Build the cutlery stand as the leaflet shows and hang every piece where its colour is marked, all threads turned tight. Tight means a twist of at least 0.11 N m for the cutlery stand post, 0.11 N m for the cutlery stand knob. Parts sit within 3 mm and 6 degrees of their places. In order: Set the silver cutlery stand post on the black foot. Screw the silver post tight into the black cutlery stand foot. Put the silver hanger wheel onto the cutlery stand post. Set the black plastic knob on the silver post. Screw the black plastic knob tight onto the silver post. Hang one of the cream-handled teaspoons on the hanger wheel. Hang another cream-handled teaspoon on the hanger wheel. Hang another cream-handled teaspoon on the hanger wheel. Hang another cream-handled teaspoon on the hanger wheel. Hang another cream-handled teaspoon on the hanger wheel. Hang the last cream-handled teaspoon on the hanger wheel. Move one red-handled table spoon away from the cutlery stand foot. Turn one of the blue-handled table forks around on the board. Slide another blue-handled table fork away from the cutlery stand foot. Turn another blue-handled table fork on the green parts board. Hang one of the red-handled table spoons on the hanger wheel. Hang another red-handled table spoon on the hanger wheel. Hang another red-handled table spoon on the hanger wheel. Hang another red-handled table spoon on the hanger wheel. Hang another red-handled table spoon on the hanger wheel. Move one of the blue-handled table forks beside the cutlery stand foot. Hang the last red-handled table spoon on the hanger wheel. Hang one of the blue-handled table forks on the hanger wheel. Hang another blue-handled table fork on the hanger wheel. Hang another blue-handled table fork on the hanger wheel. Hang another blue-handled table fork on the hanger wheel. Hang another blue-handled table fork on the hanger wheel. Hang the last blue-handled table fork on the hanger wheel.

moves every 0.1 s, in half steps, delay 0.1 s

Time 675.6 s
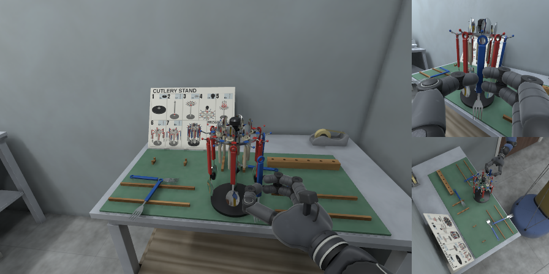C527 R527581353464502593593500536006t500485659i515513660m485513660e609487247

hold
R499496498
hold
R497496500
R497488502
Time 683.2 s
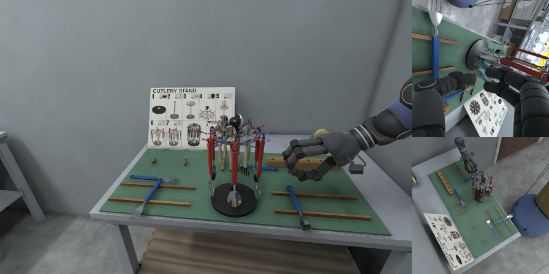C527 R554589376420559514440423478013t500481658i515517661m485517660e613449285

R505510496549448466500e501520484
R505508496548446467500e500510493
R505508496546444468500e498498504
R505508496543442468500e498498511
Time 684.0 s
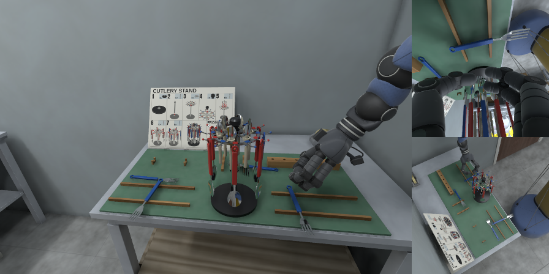C527 R558596375446584509473493404013t500481658i515517661m485517660e614450282

R504510495529434471500e494496529
R503510498526432471500e493500525
R505510496523432471500e494508522
R504510495520430473500
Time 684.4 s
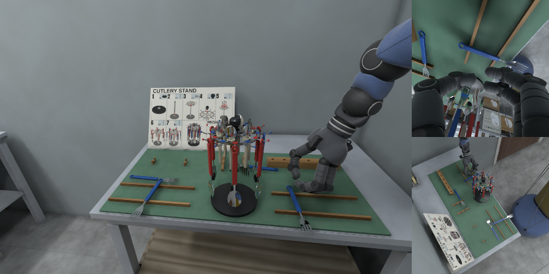C527 R560599374462592506524516404013t500481658i515517661m485517660e613450285

R505510496517428473500
R505510496514428472500
R504510495511426474500e489510533
R503510498507426475500
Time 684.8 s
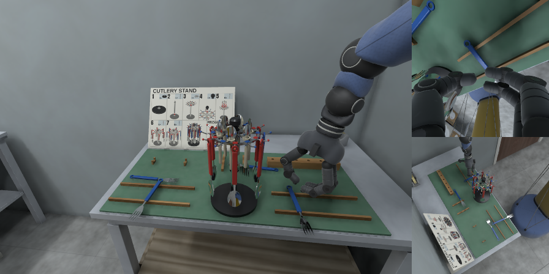C527 R562602373479598503573518433013t500481658i515517661m485517660e611449291

R502516496505432476500
R498520497502440479500
R492528499501454484500
R486536501500470490500
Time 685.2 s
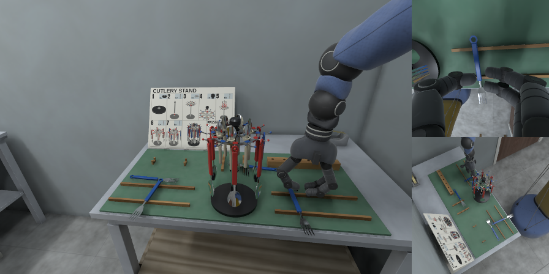C527 R563606373495600500598505479013t500481658i515517661m485517660e609451299

R484534499500486493500e488530524
R487524500e493534508
R492514496
R496502498
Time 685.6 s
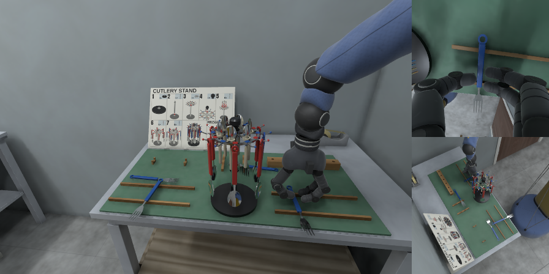C527 R561614373500600499600500493013t500481658i515517661m485517660e606456305

hold
R497496500
hold
R498500501
R498502501
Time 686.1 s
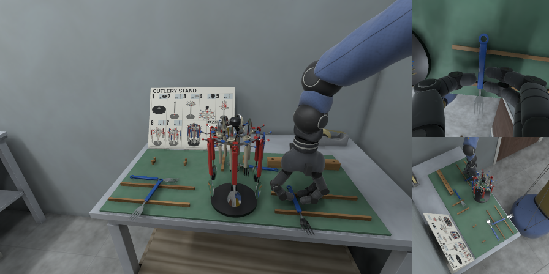C527 R560614373500600500600500493013t500481658i515517661m485517660e606457305

R500502503
R500502503501502502500
R498502501
R497504500
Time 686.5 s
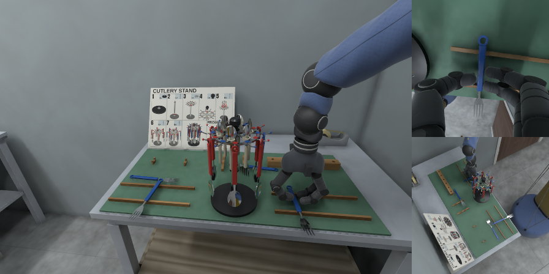C527 R561615374500600500600500492013t500481658i515517661m485517660e606457306

R497504500
R499506498
R499506498
R499506498
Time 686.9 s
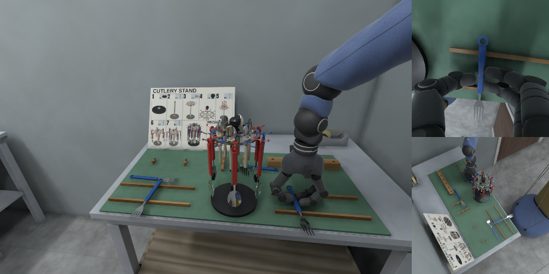C527 R561617374499600500600501492013t500481658i515517661m485517660e605458306

hold
hold
hold
Rt500502500i500498499m500499500
Rt500505500i500494499m500495500
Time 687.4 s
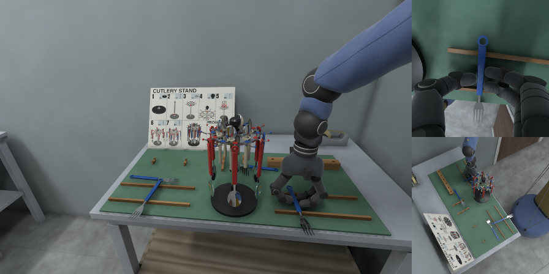C527 R561618374499600500600501492013t500481658i515517661m485517660e605459306

hold
Rt500499500i500499500m500495500
Rt500501499i500500499m500500499
Rt500503497i500498498m500499498
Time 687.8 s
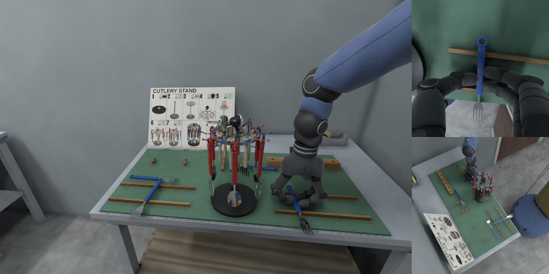C527 R561618374499600500600501492008t500483659i515514660m485514661e605459306

Rt500506497i500496498m500498498
hold
Rm500496498
Rt500502499i500498499m500498499
hold
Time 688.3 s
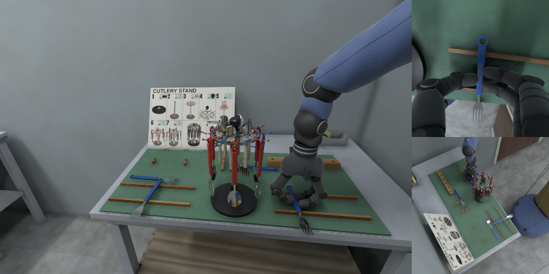C527 R561618374499600500600501492007t500484658i515514660m485514659e605459306

R499496498
R499490498
R496486498
R496486498t500502500
R499486498i500498499
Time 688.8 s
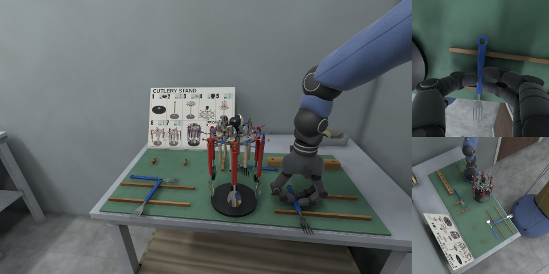C527 R560617374499600500600501492006t500485658i515514659m485514659e605458306

R500484500t500503499i500497499m500497499
R497484500t500504498
R497484500i500496499m500496499
R499486498t500505498
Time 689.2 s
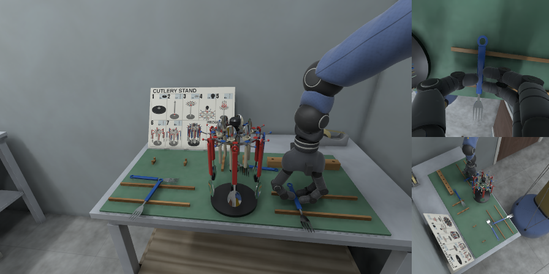C527 R561614374499600500600501492006t500485658i515513659m485514659e606457305

R499486498
R500486497i500496498
R503486498t500506497i500495498m500495498
R503486498
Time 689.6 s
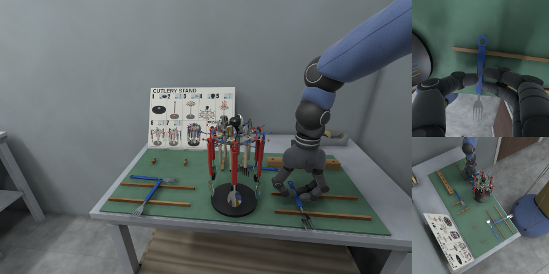C527 R561612374499600500600501492006t500485659i515513660m485513660e607456304

R502486499
R502486499
R502486499
R502486499
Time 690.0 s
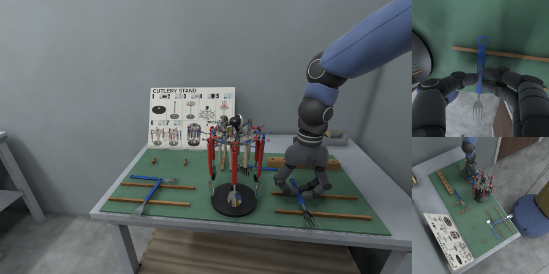C527 R562609374499600500600501492006t500485659i515513660m485513660e607455302

R503488498
R506490495
R508490497
R506492498
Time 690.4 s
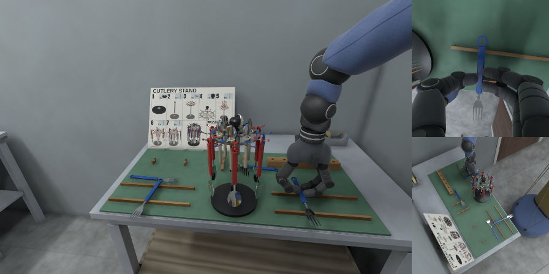C527 R564608374499600500600501492006t500485659i515513660m485513660e608454301

hold
hold
R498496497
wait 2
R499494496504510502500
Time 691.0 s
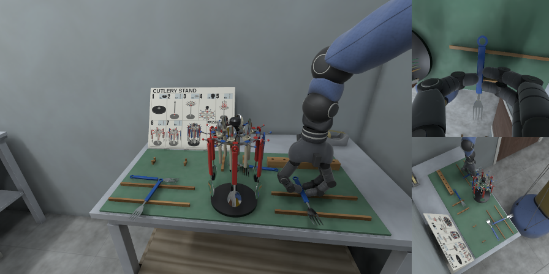C527 R564607374499600500600501492006t500485659i515513660m485513660e608453300

R501494492508522504500
R502492483514536509500
R503488478522550516500
R504486472524562522500
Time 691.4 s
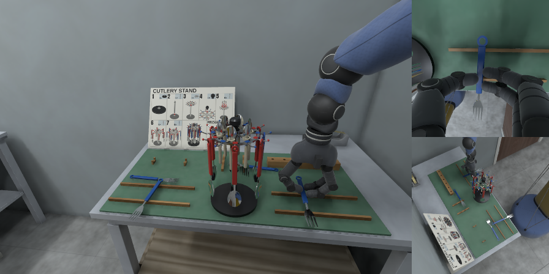C527 R565607372496600506597505476006t500485659i515513660m485513660e611454292

R506486471525568527500e525494382
R504488472524570529500e517492393
R501488472522570533500
R500488470520568537500
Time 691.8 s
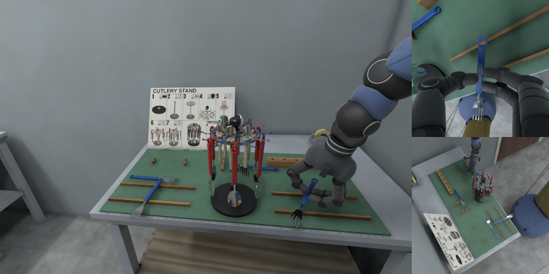C527 R566604367487596527572528437005t500485659i515513660m485513660e616453269

R497486470518566541500
R496486471516564545500
R494486472513564548500
R494488472511562552500
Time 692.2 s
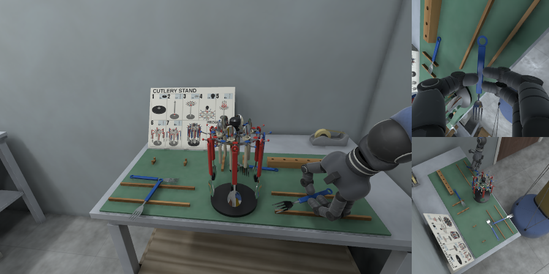C527 R565602362478586546523550417005t500485659i515513660m485513660e617451250

R493488473509560553500
R490488473509558556500
R489488471506554558500
R487488472504552559500
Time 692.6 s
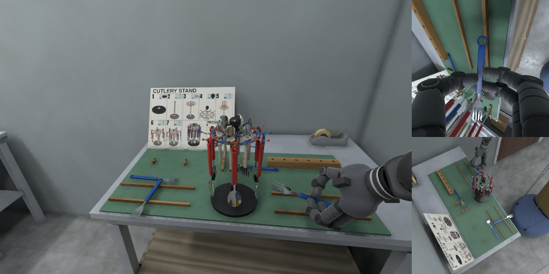C527 R564599357472573562464552423005t500485659i515513660m485513660e617450241

R485488476502550563500
R483488477500546564500
R482490476499544566500
R481488477496542568500
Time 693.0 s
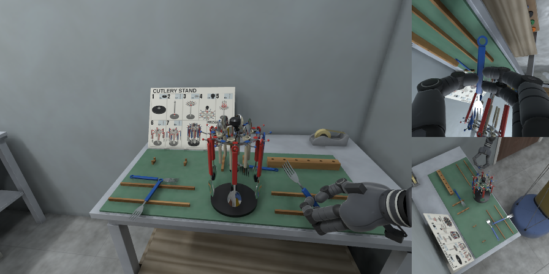C527 R561597352467559574421525444005t500485659i515513660m485513660e616451239

R480488480494540569500e499526526
R479488481494536569500t500507495i500496498m500496498
R476488485492534570500
R475490483491532572500
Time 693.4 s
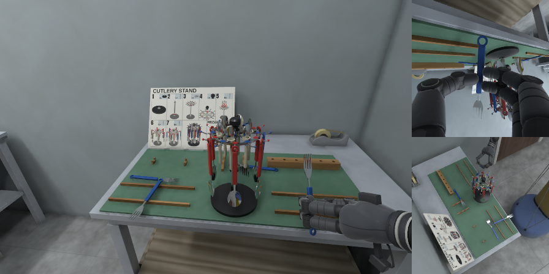C527 R557594348463544582407477471005t500485659i515513660m485513660e616455243

R474488485491530572500
R473488487489526573500
R473488487488524574500
R473490490486522575500e494540529
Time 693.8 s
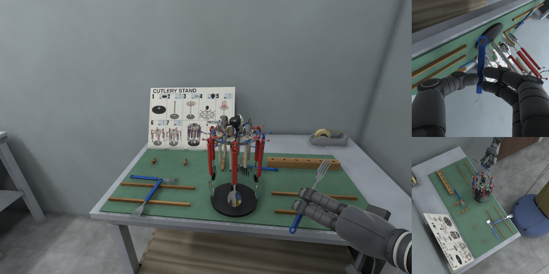C527 R552592345461531587429429494006t500485659i515513660m485513660e616462246

R472488493485520574500e493540528
R470488497483518575500e492538523
R471488494482516576500e491536519
R471488494480514574500e492536516
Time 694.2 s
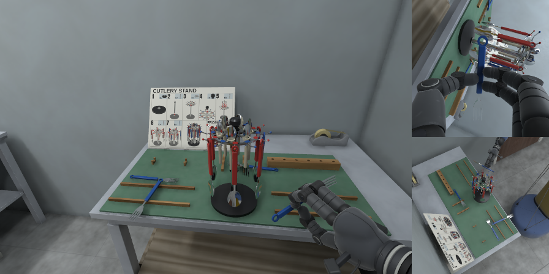C527 R547590344460520589479403513006t500485659i515513660m485513660e614469251

R470486497480514574500e492534513
R471486501480512574500e493530510
R471486501479510575500e491530512
R471488501478508574500e493526510
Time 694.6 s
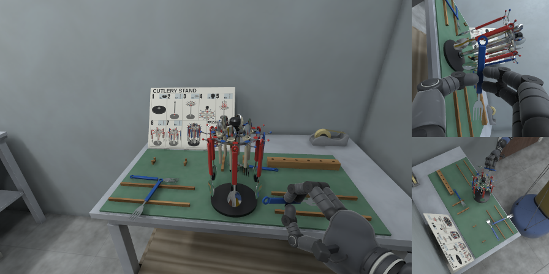C527 R541587344460512591535411527006t500485659i515514660m485514660e613475253

R472488506476508572500e493524510
R473488507475506573500e494520509
R473486507475506573500e495518504
R472488513477504567500e496518491
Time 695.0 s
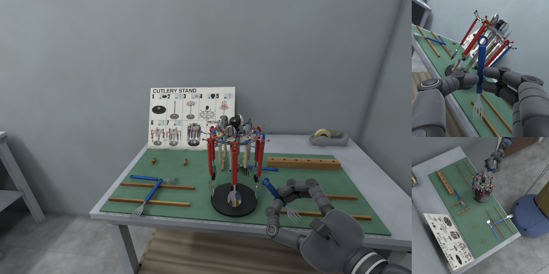C527 R535585345460506591578450537006t500485659i515514660m485514660e612480255

R473486520480502557500
R473486527484502542500
R473486535489502526500
R480488530496500511500
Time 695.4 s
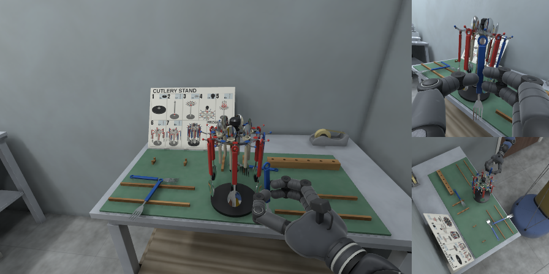C527 R530582349460503592591494540006t500485659i515514660m485514660e611483255

R487490522
R493492510500500500500
R497496502
hold
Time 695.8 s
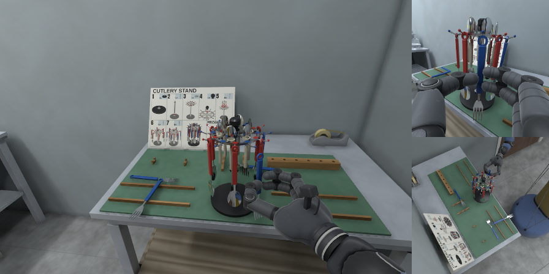C527 R527581355460503592592499540006t500485659i515514660m485514660e611483257

hold
R496488501
R494480505
R491476512501500502500
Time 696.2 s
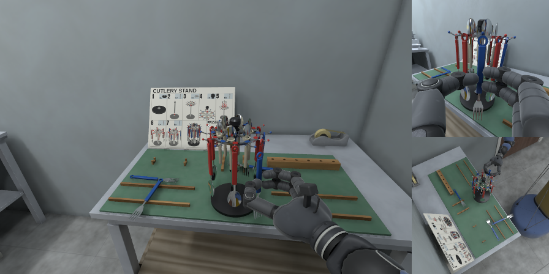C527 R527580355460503592592499540006t500485659i515514660m485514660e611483256

R489480516
R489488516
R489494516
R489500518
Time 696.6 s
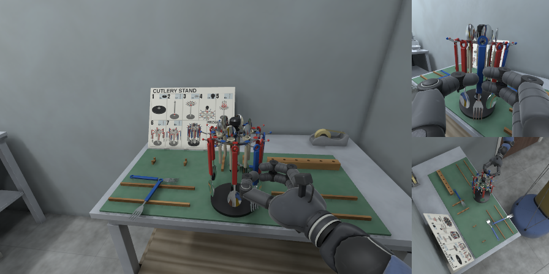C527 R525577359460502592592500540006t500485659i515514660m485514660e611482257

R490502517
R492502513
R494502509
R495502504
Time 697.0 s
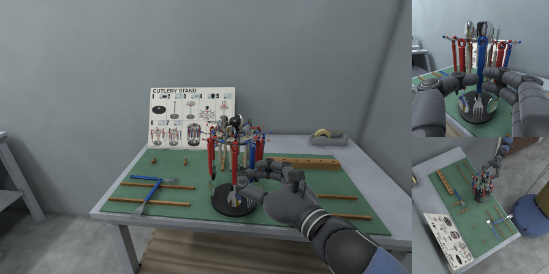C527 R524578362460502592592500540006t500485659i515514660m485514660e610484259

hold
hold
hold
R500498500502498499500t500505497m500496498
R504498505502494499500i500496498
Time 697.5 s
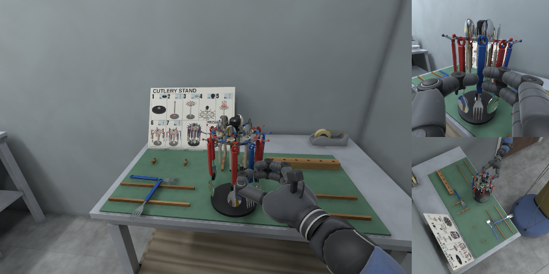C527 R523578363460502592592500540006t500485659i515514660m485514660e610484259

R510498507500484500500t500504497
R517498510500474500500m500497498e511466504
R525498517500462500500i500497499m500497499
R527498523500456500500
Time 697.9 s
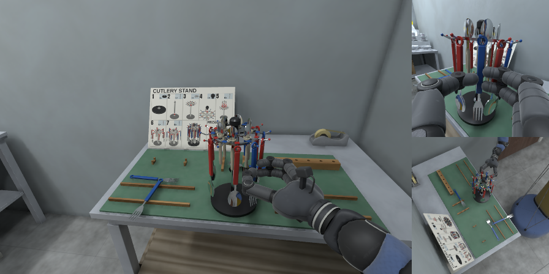C527 R526578365447501585585499553006t500485659i515513660m485513660e611481260

R529496526499450498500t500504498
R527496530499446498500
R526496535499442498500e494496556
R521496539499444498500
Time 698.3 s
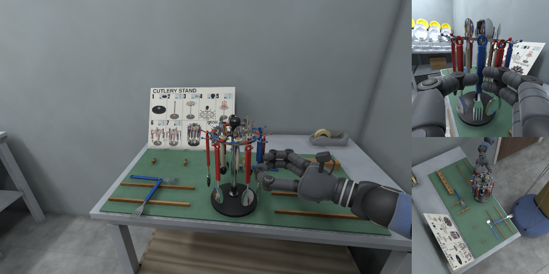C527 R532578370420501560560499580006t500485659i515513661m485513661e612475264

R515496541499446498500
R509498536499450498500e479534565
R505496531499458498500e480530554
R504494522499466498500e481524551
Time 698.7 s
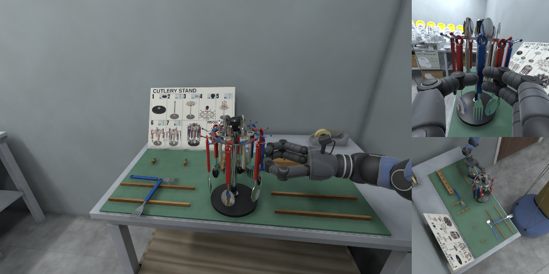C527 R535579377403502526526499597006t500485659i515513661m485513661e610478278

R500492517500476500500
R497496510500486500500
R497498500499500498500
R496500491499510498500
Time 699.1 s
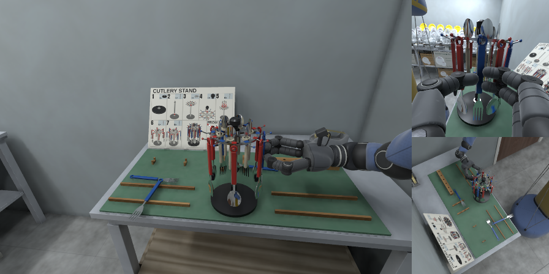C527 R535578380401501512512499599006t500485659i515513661m485513661e607481287

R496500488
hold
hold
hold
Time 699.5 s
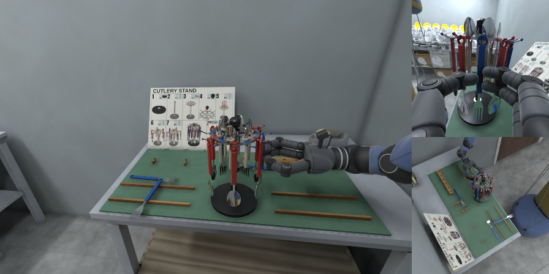C527 R535579379401502516516500599006t500485659i515513661m485513661e608480284

R499498498500504500500
R500498497500508500500t500502499i500498499m500498499
R500498497t500501500i500499500m500499500
Rt500499500i500501500m500501500
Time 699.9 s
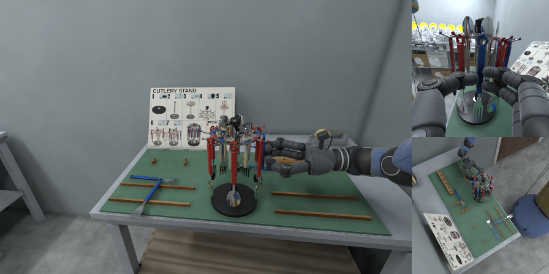C527 R536579379402502519519500598006t500485659i515513661m485513661e608481282

Rt500498500i500503500m500503500
Rt500496500i500504500m500504500
Rt500497500
hold
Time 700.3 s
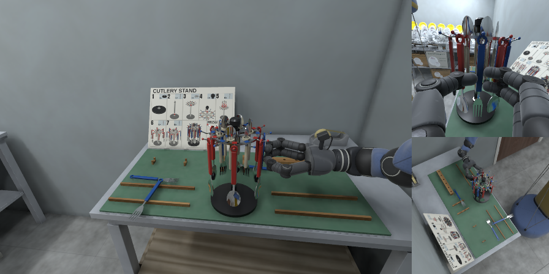C527 R536579379402502519519500598011t500482659i515516661m485516661e608481282

hold
Ri500500499m500500499
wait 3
R508496497
R521496495502500499500
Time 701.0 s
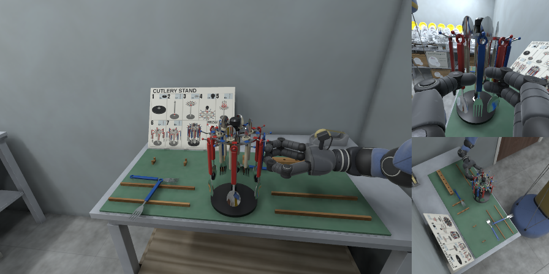C527 R536579379402502519519500598013t500481659i515517660m485517660e608481282

R535498494506500495500e501508482
R542500496513500490500
R536504505526498481500
R522506516540494473500e503468525
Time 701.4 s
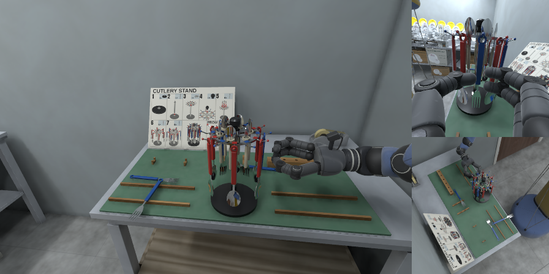C527 R543580379402504519519494598013t500481659i515517660m485517660e609480279

R508508524545492467500e503464528
R501510524548490464500e503460530
R496510525549486462500e501462532
R495512526550484460500e500466530
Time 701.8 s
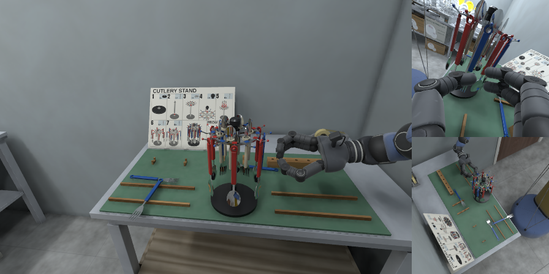C527 R546583383404519519510460591013t500481659i515517660m485517660e610472285

R496512528552480459500e498474531
R495512531553474458500e495474536
R495512531553472458500
R492514533554468455500
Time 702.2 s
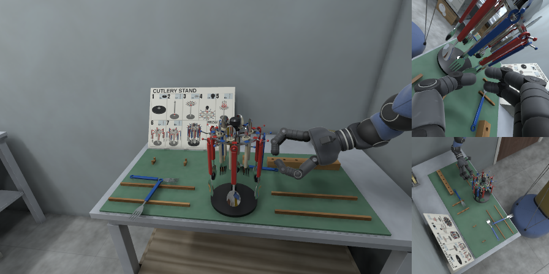C527 R546587390410539517482429568013t500481659i515517660m485517660e610465290

R492514533552464456500e488462554
R493514535549458456500e486478548
R495514534548456457500e486486548
R492514533546454458500e485490546
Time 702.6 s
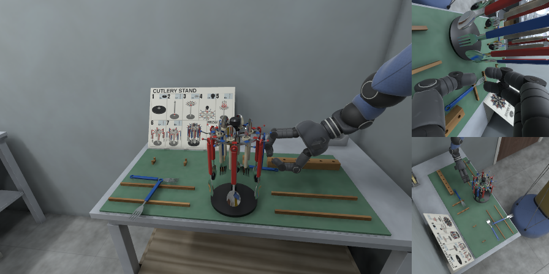C527 R545591397421560515445421527013t500481659i515517660m485517660e608457299

R492514533543450458500e481486551
R491516534539446459500e476492558
R492514536536446461500e474494556
R491516534533444461500e472498560
